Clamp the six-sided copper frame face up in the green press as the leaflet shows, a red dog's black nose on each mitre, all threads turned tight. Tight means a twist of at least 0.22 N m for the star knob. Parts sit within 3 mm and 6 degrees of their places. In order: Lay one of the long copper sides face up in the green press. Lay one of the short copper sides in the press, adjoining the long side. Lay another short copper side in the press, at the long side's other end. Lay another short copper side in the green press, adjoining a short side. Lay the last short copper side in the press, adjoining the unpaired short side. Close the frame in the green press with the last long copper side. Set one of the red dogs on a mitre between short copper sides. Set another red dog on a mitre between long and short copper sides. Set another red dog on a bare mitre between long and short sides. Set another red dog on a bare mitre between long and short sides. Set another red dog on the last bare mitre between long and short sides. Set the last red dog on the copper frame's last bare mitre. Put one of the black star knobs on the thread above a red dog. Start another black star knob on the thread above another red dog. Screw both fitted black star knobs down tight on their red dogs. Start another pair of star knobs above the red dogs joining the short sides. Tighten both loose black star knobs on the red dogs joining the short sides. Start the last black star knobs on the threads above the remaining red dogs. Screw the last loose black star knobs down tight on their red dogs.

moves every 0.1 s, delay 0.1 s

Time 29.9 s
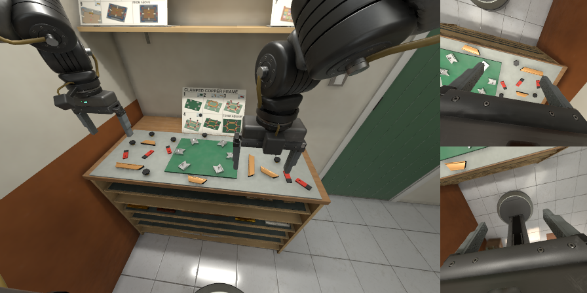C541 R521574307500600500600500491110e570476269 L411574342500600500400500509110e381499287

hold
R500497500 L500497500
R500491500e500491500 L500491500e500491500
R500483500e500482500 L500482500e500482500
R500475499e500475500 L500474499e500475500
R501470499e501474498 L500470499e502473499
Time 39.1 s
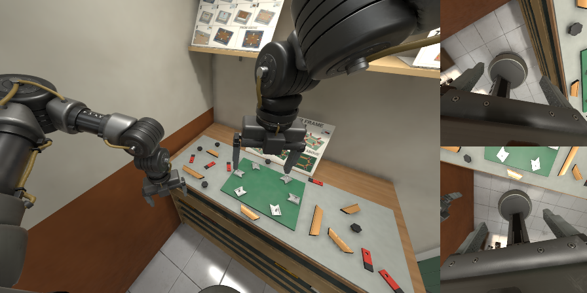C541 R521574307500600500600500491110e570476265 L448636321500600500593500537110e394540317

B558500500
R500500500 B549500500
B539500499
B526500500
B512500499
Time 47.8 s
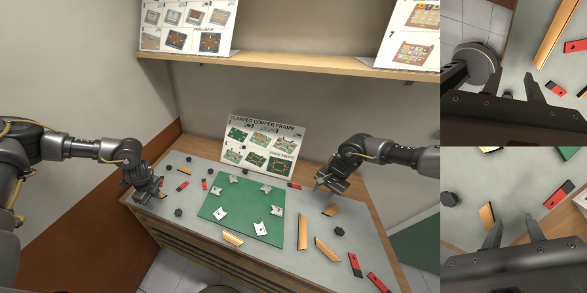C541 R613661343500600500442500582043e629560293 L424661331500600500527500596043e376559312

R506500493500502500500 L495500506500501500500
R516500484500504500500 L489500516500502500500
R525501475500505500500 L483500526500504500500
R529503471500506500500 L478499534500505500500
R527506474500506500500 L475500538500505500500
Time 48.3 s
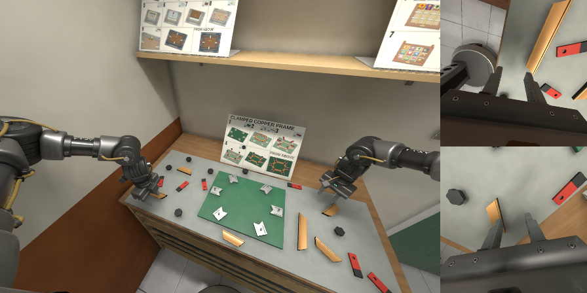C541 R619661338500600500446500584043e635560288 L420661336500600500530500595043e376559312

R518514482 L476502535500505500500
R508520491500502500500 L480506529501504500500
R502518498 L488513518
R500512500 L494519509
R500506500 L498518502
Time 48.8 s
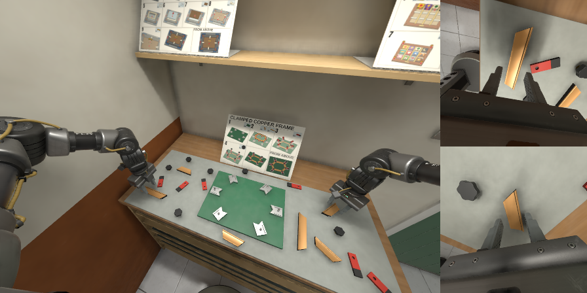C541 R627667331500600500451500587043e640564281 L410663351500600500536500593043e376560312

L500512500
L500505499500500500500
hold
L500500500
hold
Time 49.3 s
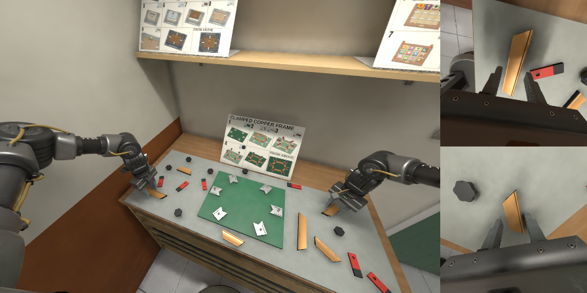C541 R626669331500600500451500587043e639565282 L410668351500600500536500593043e377563313

hold
L500501500e502498502
L499503500
L499505500
L500506500
L500507500
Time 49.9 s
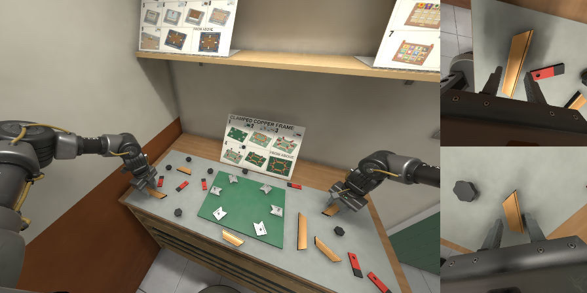C541 R626669331500600500451500587043e639564282 L410669352500600500536500593043e378563314

L500506500
L499506500
L500506500
L500506500
L500506500
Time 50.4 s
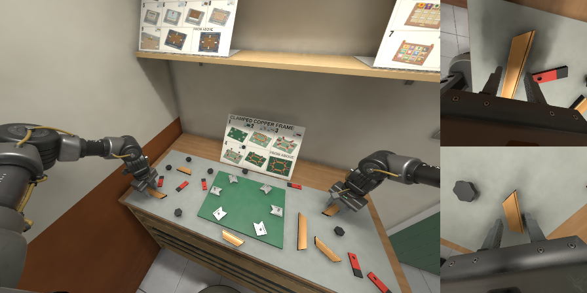C541 R626669331500600500451500587043e639564282 L409672352500600500536500593043e379565314

L500505500
hold
hold
hold
L500500499500500500460
L500500500500500500460
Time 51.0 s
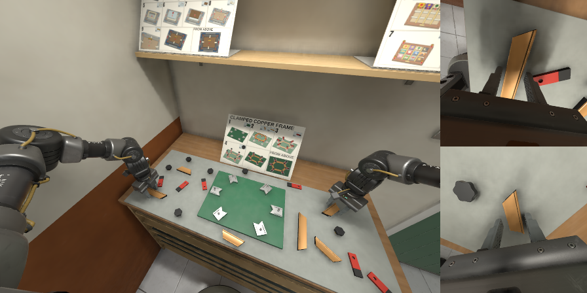C541 R626669331500600500451500587043e639564282 L410674352500600500536500593043e379566314

L499500500500500500460
L500500500500500500460
hold
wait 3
L500495500
L500488500
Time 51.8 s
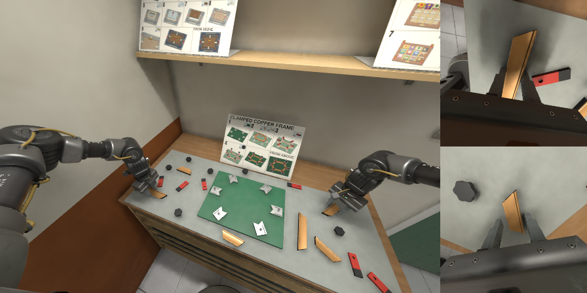C541 R626669331500600500451500587043e639564282 L410674352500600500536500593030e379567314

L503475499500503500500
L509467497500507500500
L523468494500519500500
L538478490500531500500e516479511
L553489486500542500500
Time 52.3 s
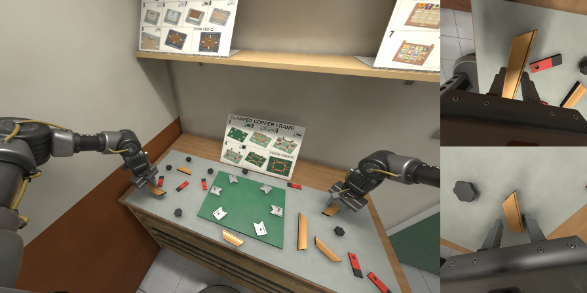C541 R627669331500600500451500587043e639564282 L413663351500600501546499589030e378560314

L562496484499549500500
L566499482499553500500
L567500482500554500500
L566500481500553500500e555494521
L566500481500554500500
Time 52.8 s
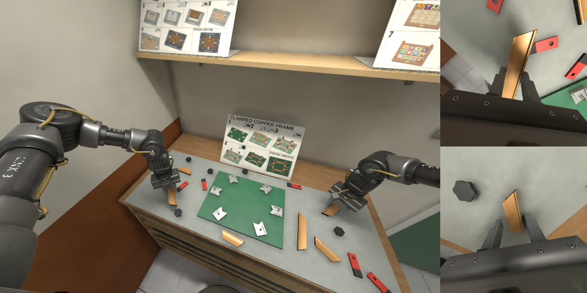C541 R626669331500600500451500587043e639565282 L442661343500600500596500528030e396556324

L565499482500553500500
L567499482500554499500
L567500482499554499500
L566500482499554500500e568495503
L566500482500554500500e571494498
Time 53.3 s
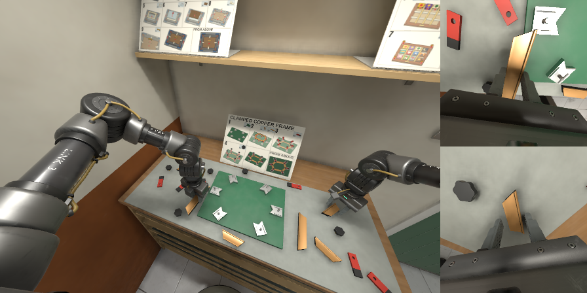C541 R626669331500600500451500587043e639564282 L477661334500600499576499435030e432553331

L566499482500553499500
L566499482500553499500
L564499482500552499500e561500486
L557500484500547500500e552506486
L547502487500539500500e539514488
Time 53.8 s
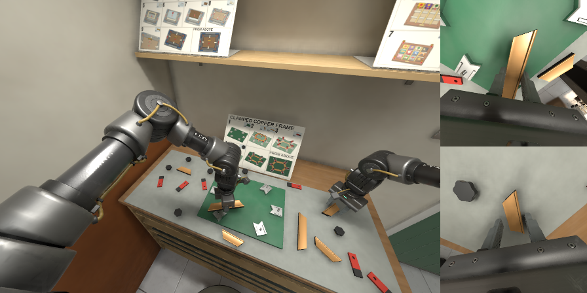C541 R626669331500600500451500587043e639564282 L508660326500600499498499400030e463552327

L531508491500525500500e524518493
L515514495501514499500e510522497
L505514498e502520501
L500511500e498515501
L499507500500500500500e498509500
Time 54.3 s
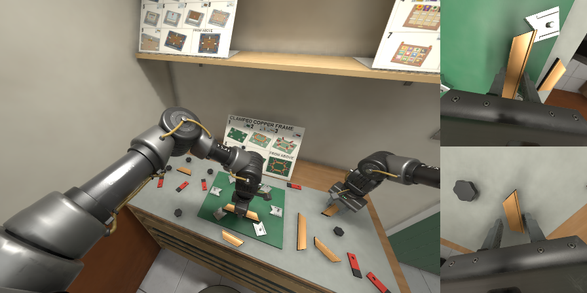C541 R626670331500600500451500587043e639565282 L520665323500600500467500406030e469561325

Le501504501
hold
hold
hold
R500501500
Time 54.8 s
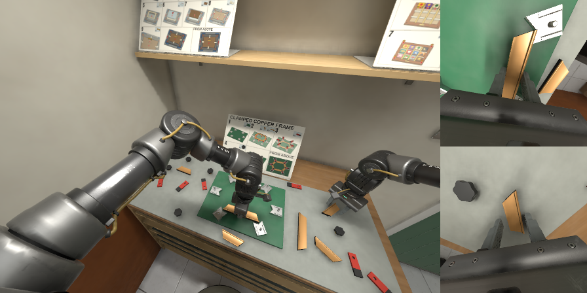C541 R626669331500600500451500587043e639564282 L520666323500600500467500406030e469562325

R500503500 L500500500
R500505500500501500500 L500502499
R500506500 L500504499
R499506500 L500506499
R499506500 L500506500
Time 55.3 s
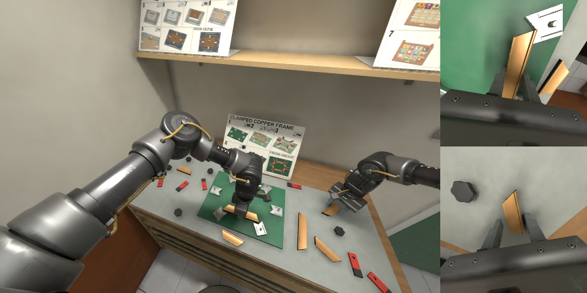C541 R627671331500600500452500588043e639566282 L520667323500600500467500406030e469563325

R499506500 L500506500
R500506500 L500506500
R501506500 L500507499
R501505500 L500507499
R500504499 L500505499
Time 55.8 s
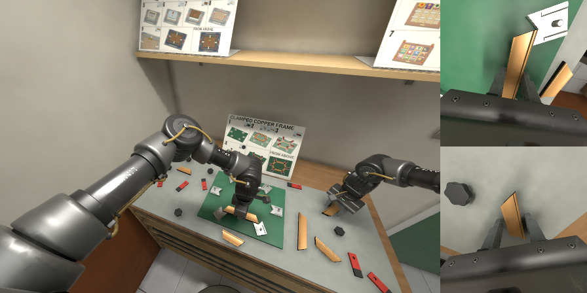C541 R627674331500600500452500588043e638568283 L520670323500600500467500406030e470566324

L500503499
hold
hold
R500500500500500500460
R500500500500500500460
R500500500500500500460
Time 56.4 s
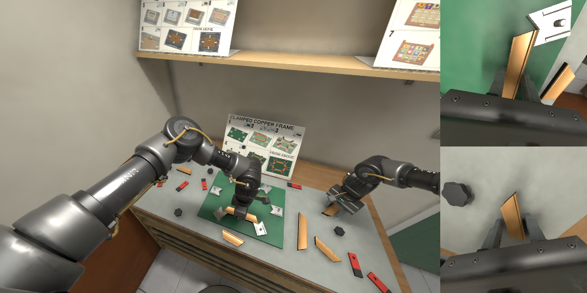C541 R626674331500600500452500588042e638568283 L520671323500600500467500406030e470566324

R500500500500500500465
hold
hold
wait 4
L500500499500500500513
hold
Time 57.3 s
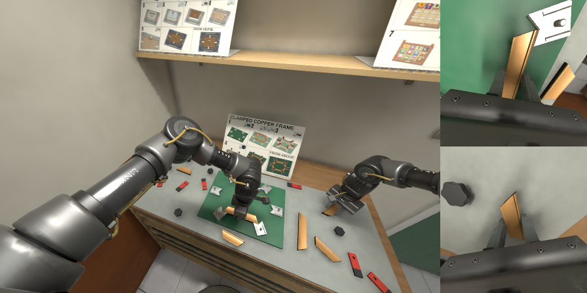C541 R627674331500600500452500588030e638568283 L520671323500600500467500406030e470566324

hold
hold
R500497499 L500497500
R500492499e501491499 L500492500
R498482500500499500500 L498483502500498500500
R495470500500496500500 L495474504500495500500
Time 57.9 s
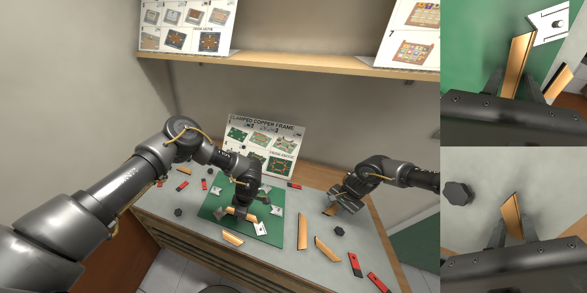C541 R627673331500600500452500588030e638565283 L520670322500600500467500406043e469564324

R488466499500487500500 L486473512500485500500
R477471498500473500500 L475481521500471500500
R465483497499460500500 L462491532499457500500
R456492497499450500500 L453498541499446500500
R451498497499444500500 L449500546500441500500
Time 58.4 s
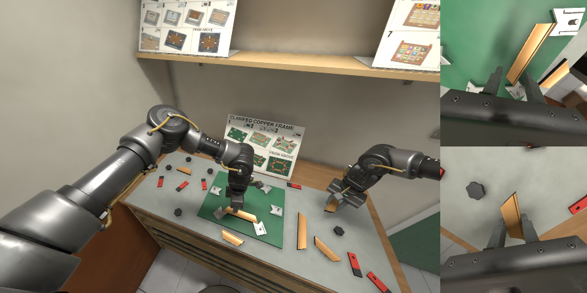C541 R619661330500600500427500568030e638559283 L511661330500600500500500400043e458560329

R450500496500442500500 L448501546500439500500
R450500495500442501500 L449500545500439500500
R451499495500442501500 L448500545500439501500
R450499496500442500500 L448499545501439501500
R450500497500442500500 L447500546501439501500
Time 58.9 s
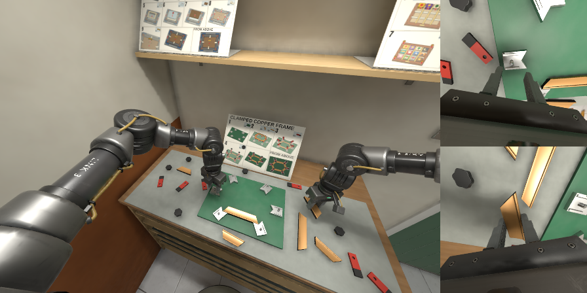C541 R593660328500600500404500471030e628556295 L484661354500600499590500456043e432566332

R449500496500442500500 L447501546501439500500
R450500496500442501500e469502524 L448500546500439500500
R450500495500441501500e470506523 L448500545500439500500e491503500
R450500495499441500500e467505523 L450499545500439500500e501501499
R452500496500443500500e463500523 L455500541501446501500
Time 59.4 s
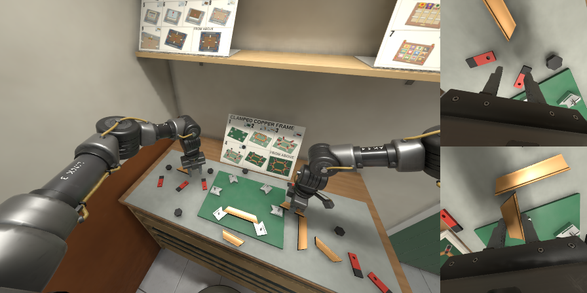C541 R571660326500600500462500407030e616556304 L461661373501600499589500545043e425569331

R451500496500443500500 L462503534501455501500
R455500496500447500500 L473509523501469501500
R459500497500453500500 L485516513501482500500
R471505497500466501500 L495518505
R484512498500480501500 L500515501
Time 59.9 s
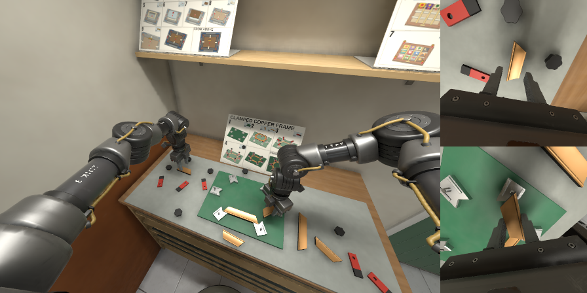C541 R549661323501600500549500413030e598555314 L444664387501600500541500591043e433575330

R494516499500491500500 L502509501
R498514500500497500500
R500509500
hold
hold
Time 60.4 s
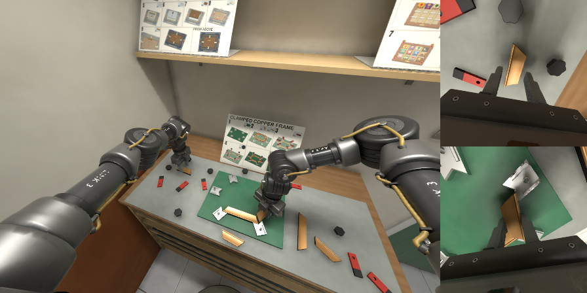C541 R544667323500600500565500424030e592560315 L444668388500600500541499591043e437579330

hold
hold
R500500501 L500502500
L500504501
R499502501 L500506502
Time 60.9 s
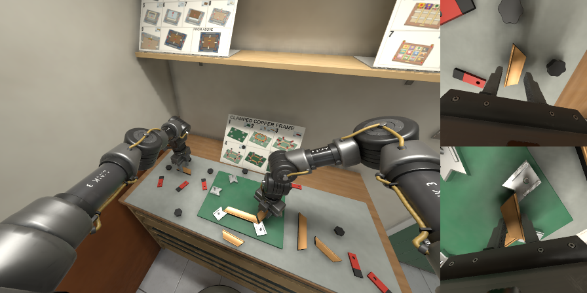C541 R545667323500600500565500424030e593560315 L444669388500600500541499591043e437579330

R500504501 L500506502500499500500
R500506500 L500506501
R500506500 L500506501
R499506499 L500507500
R499507499 L500507500
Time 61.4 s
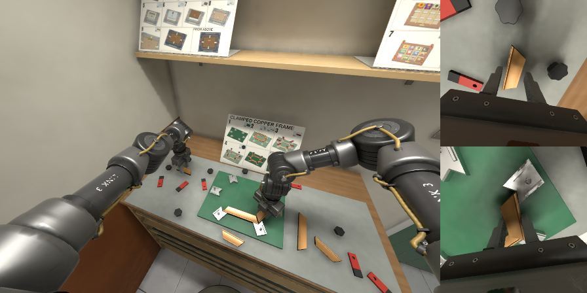C541 R544669324500600500565500424030e592561316 L444672389500600500540500592043e442582329

R500508499 L500506500
R500507500 L501505501
L501504500
hold
R500500499
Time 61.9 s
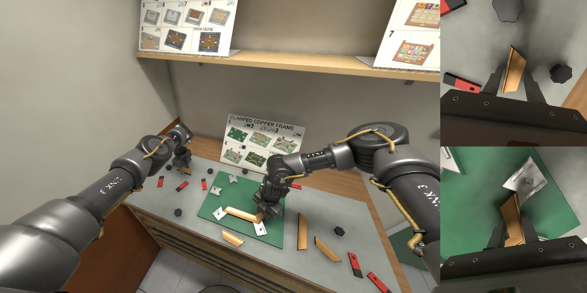C541 R544672324500600500565500424030e591564316 L444674389500600500540500592043e443584328

L499500500500500500460
L499500500500500500460
L500499500500500500460
L500499500500500500490
L500499500500500500490
